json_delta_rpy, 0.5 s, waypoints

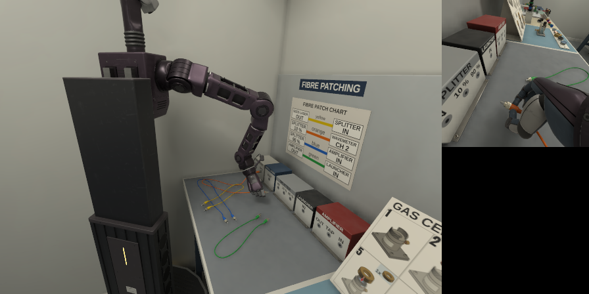R 204 -482 50, 34 -39 -86, -93 -30 -23, 3, tips 15 26 90, 16 45 92, 6 38 55, -8 36 48, -18 34 44. Base. Camera -638 -478 576, 92 22 -34, 24 -97 1

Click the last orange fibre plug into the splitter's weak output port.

{"arm": {"position": {"x": 11.6, "y": -44.7, "z": -9.3}, "rotation": {"roll": 2.0, "pitch": -6.5, "yaw": 12.4}, "grip": 0.01, "thumb": {"thumb_x": 0.5, "thumb_y": 2.4, "thumb_z": -1.3}, "index": {"index_x": 0.7, "index_y": -4.2, "index_z": -2.3}, "middle": {"middle_x": 0.0, "middle_y": 0.0, "middle_z": 0.2}, "ring": {"ring_x": -0.8, "ring_y": -0.2, "ring_z": -0.8}, "little": {"little_x": 0.2, "little_y": 0.0, "little_z": 0.1}}}
